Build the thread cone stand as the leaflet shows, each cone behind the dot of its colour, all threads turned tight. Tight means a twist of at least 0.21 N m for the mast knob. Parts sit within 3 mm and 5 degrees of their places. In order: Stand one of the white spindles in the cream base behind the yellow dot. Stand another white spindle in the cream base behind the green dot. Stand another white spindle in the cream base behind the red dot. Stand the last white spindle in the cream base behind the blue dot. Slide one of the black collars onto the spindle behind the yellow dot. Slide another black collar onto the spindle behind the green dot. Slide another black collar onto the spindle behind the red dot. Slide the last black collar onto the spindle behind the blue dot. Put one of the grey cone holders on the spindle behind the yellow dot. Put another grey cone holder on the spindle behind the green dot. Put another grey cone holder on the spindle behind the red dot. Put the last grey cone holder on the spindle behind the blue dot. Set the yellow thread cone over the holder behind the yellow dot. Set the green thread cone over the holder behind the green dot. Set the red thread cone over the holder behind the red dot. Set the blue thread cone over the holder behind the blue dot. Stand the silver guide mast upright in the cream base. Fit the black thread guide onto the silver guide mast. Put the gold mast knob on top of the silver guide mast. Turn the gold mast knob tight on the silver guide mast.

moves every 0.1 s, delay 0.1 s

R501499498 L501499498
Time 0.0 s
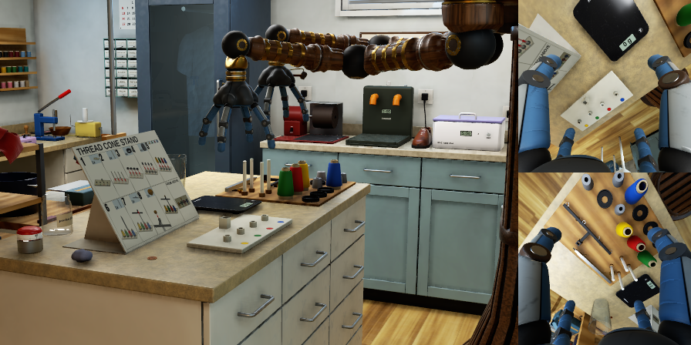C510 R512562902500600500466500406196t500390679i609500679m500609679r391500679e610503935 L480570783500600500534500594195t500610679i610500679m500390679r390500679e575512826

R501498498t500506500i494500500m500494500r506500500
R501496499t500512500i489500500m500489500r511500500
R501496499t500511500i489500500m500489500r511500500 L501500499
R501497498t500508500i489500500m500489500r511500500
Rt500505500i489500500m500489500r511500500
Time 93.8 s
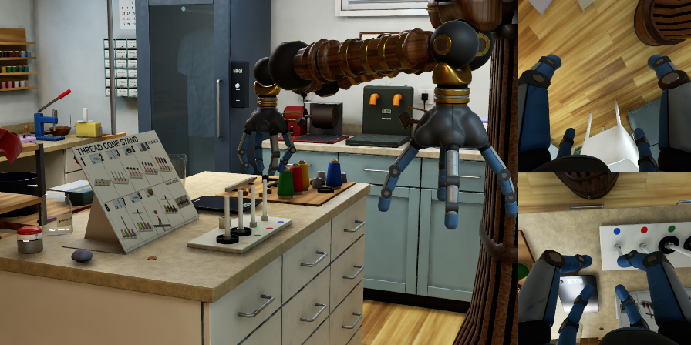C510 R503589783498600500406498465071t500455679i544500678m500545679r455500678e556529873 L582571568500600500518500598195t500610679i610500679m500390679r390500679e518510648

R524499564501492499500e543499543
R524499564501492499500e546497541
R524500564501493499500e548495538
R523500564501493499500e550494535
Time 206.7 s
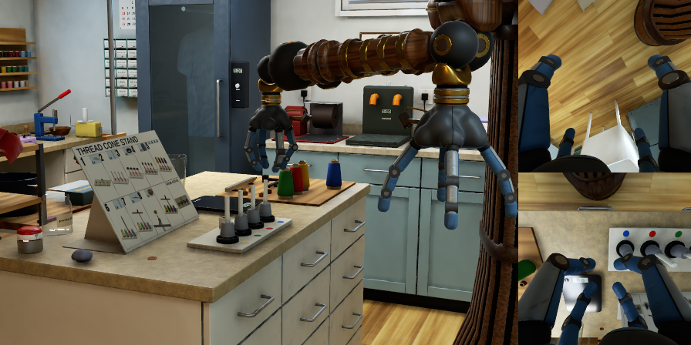C510 R506587788499600500408499461056t500462679i537500679m500537679r463500679e556523876 L582571568500600500518500598195t500610679i610500679m500390679r390500679e518511648

R519498563e542499540
R518498562e543499536
R518498562e545497534
R519498563e546494531
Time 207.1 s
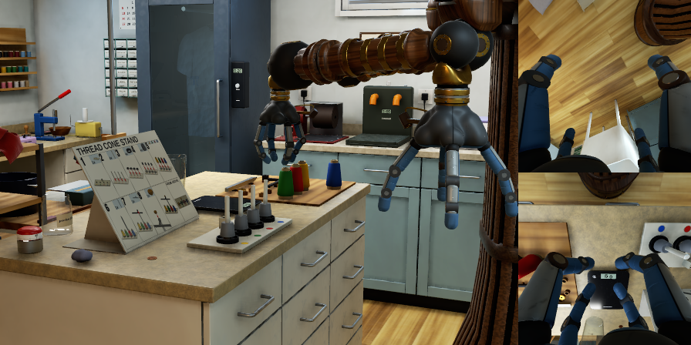C510 R514586815499600500408499461059t500461679i539500679m500539679r461500679e576523896 L582571568500600500518500598195t500610679i610500679m500390679r390500679e518511648

R519498563
R518498562
R518497562e546495520
R518497562e544492517
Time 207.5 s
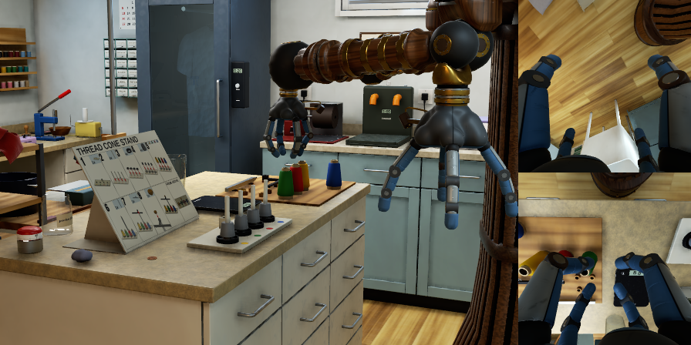C510 R521586843500600499408500461059t500461679i539500679m500539679r461500679e598521909 L582571568500600500518500598195t500610679i610500679m500390679r390500679e518511648

R518498562e543493514
R518498562e541494511
R518497561e540494509
R517497556e533494506
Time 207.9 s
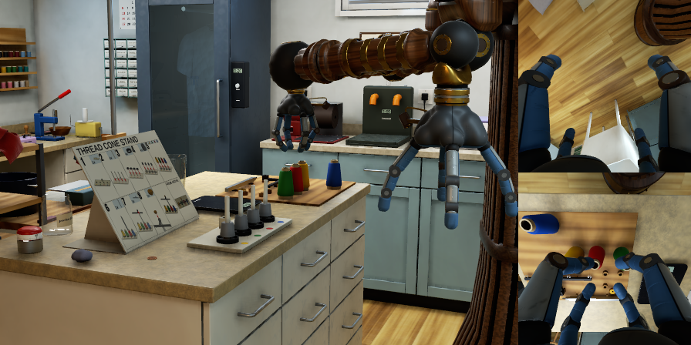C510 R528585871500600499408500461059t500461679i539500679m500539679r461500679e620519917 L582571568500600500518500598195t500610679i610500679m500390679r390500679e518511648

R515499548e526494504
R511505535e518499502
R507511524e510505500
R504513512
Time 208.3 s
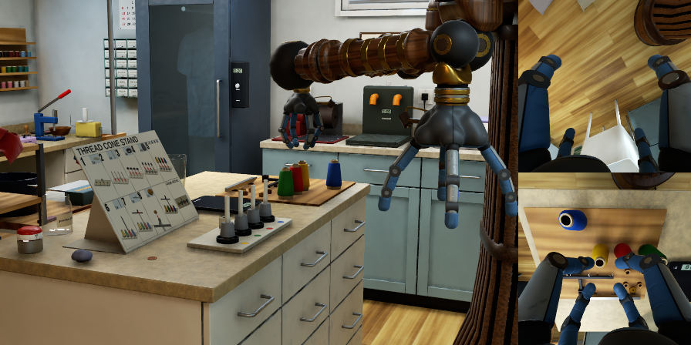C510 R534586890500600499408500461059t500461679i539500679m500539679r461500679e633517919 L582571569500600500518500598195t500610679i610500679m500390679r390500679e518511648

R502512504
hold
R501501499
hold
